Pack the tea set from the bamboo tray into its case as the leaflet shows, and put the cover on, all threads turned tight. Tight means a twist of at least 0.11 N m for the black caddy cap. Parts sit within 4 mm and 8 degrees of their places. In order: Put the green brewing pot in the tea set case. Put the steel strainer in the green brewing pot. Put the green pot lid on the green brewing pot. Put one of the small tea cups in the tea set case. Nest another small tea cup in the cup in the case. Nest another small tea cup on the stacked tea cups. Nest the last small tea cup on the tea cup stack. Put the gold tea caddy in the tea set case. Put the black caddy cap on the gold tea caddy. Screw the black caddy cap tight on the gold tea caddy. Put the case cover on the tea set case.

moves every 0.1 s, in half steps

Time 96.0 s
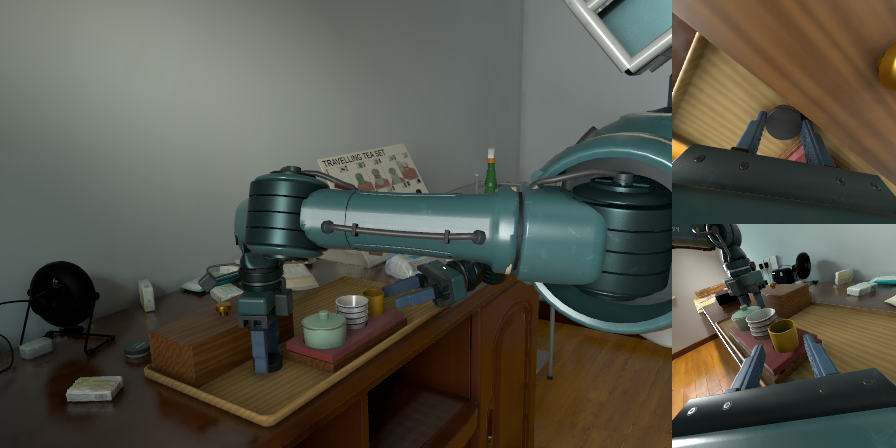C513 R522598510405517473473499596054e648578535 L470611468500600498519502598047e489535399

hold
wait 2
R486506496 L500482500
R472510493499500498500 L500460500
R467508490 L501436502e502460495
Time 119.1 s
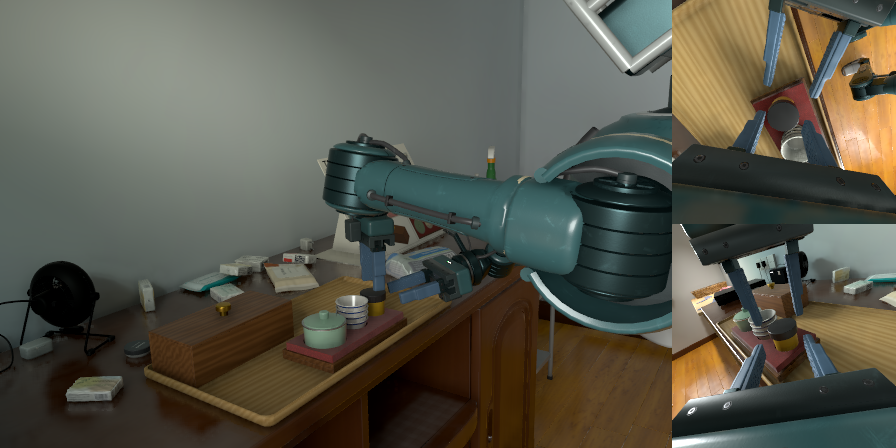C513 R525596511405519475474501597054e648569540 L515592506500600499529499404052e509531432

R509498514501510491500e478410535 L498500501498476501500
R515500525499512492500e492434520 L501498502500476500500
R513498514499510492500e498454511 L501498502500476500500
R510498511499510492500 L500498500500474500500
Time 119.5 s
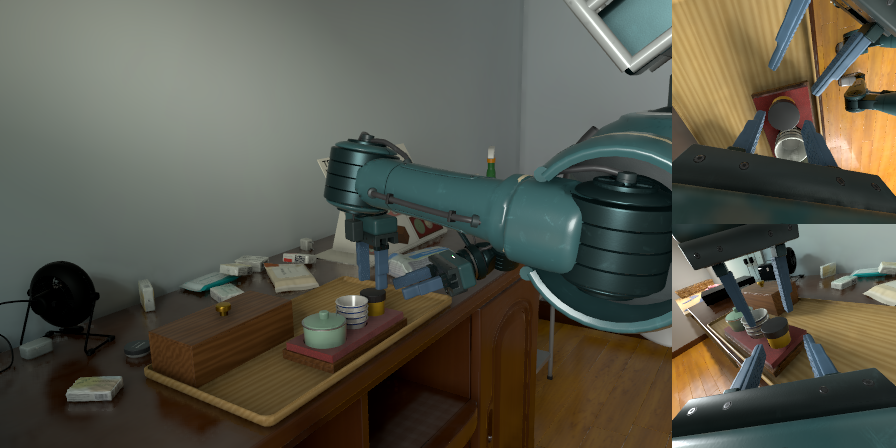C513 R527595514405525483483503599054e645554545 L515592506500600498548498412052e509531432

R514494516500516487500 L500498500501460502500
R523490524500524481500 L500496500501440502500
R527488529499528477500 L500496500500428500500
R527490531499528477500 L500496500500428500494e504484499
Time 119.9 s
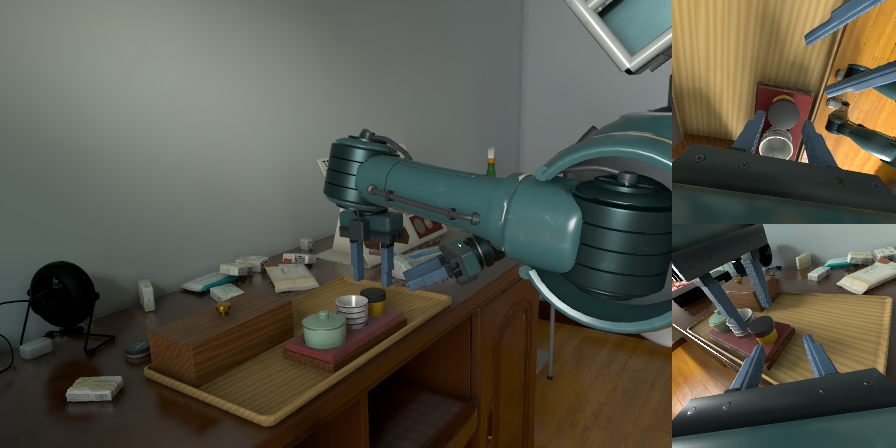C513 R532593519407538500502505600054e645542547 L515591506500600498581499442051e510530432

R527490531499528477500e506462500 L497484499500452500500e503486501
R529488528499530477500e508474499 L497468497500480500500e499484496
R530488526499530477500e508482497 L485468493506488500500e484478478
R530488526499528477500e506486498 L470478487513484502500e469482464
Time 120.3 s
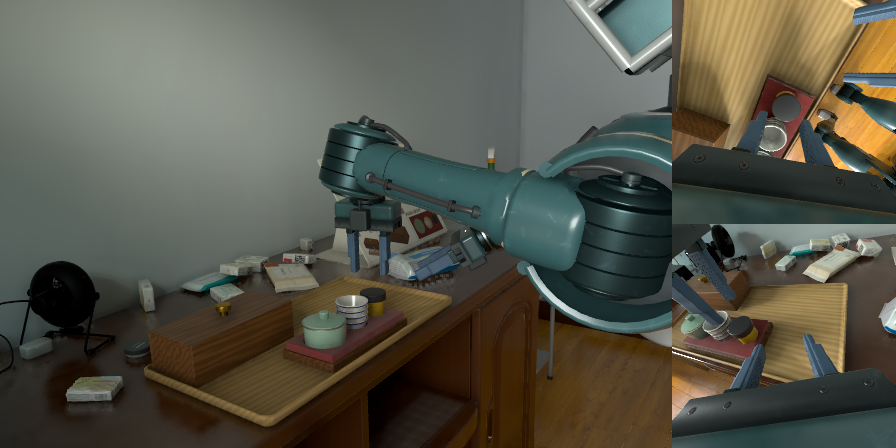C513 R539591525417552518524504597054e647536546 L512586505499600502591501458046e509526430

R527490524499526477500e502486499 L454488482517478500500e459490448
R525490523497524480500 L447494480522474501500
R518492517499518485500 L444500477522472501500
R512496511499512492500 L444500477522472501500
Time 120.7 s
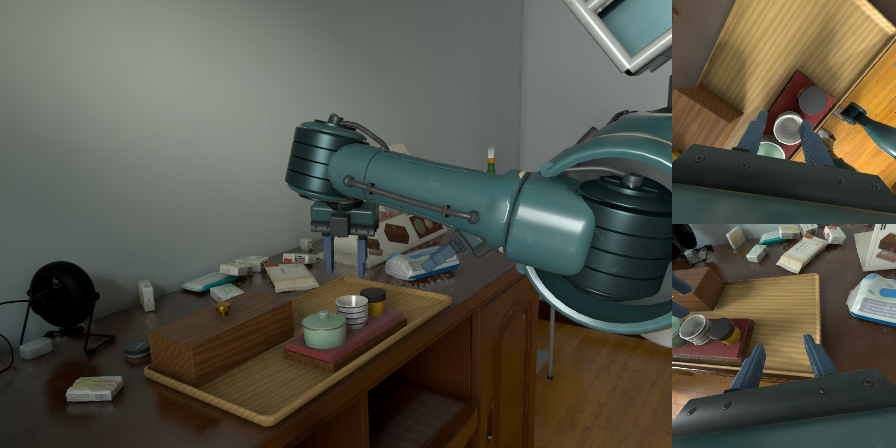C513 R544589529428563529539501592054e647533546 L501585500496599517597507478046e500524418

R506498504501506496500 L444498477522472501500
L444498477522472501500
R500500500 L443498475522472501500
L443500475520472502500
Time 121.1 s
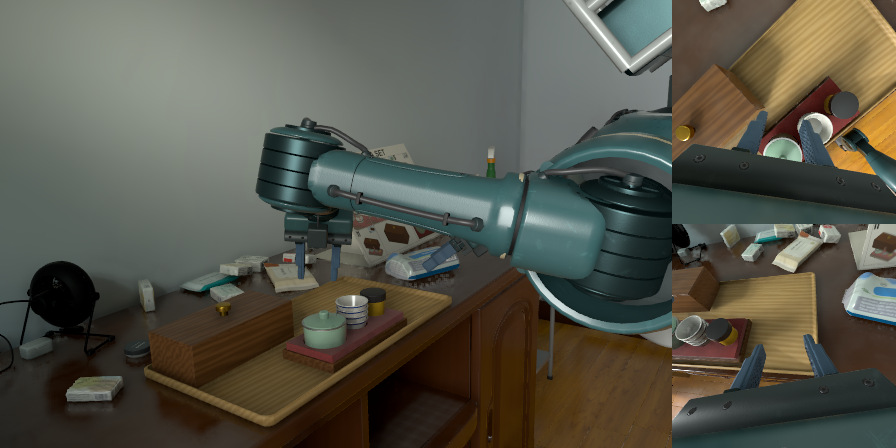C513 R544588529429564531540500592054e647532546 L489585495490595531599510500046e493524405

L441500476520472502500
L441498476522472503500
L443498475522472503500
L443498475522472501500
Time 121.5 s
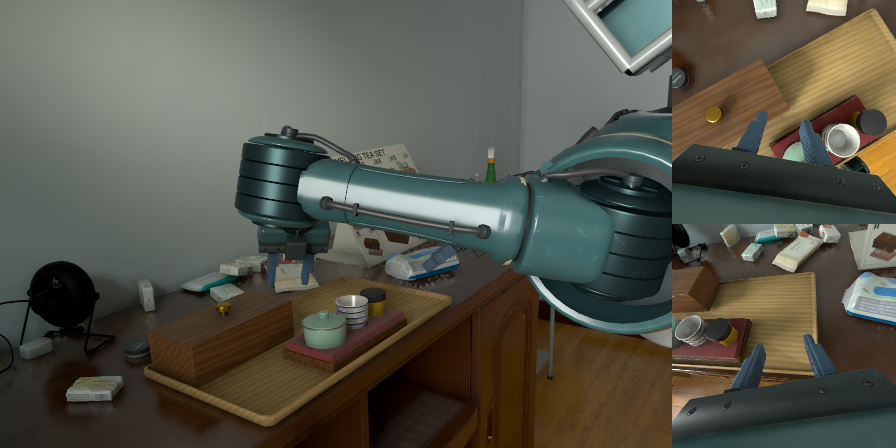C513 R544589529429564531540500592054e647532546 L478584491482589541597511520046e489525393

L441498476522472501500
L440498474522472501500
L442498473522472501500e495504460
L442498473520472502500
